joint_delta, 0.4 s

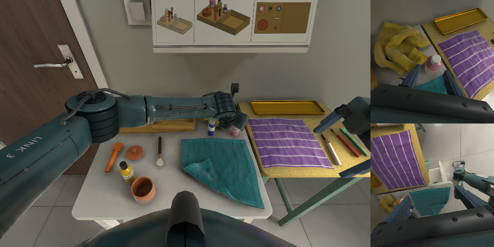R joints 111 90 -106 124 -82 85 -57, 348 -354 206, 9 17 -98, -100 0 -9, 110. L joints 77 -6 -99 64 53 -47 48, 557 -183 90, 49 -41 -77, -63 -78 1, 57. Torso joints 410. Base. Head 0 46. Camera 110 0 539, 70 0 -72, 0 -100 0

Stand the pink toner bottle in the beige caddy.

L458428502340533555412494 B500500500 E500500
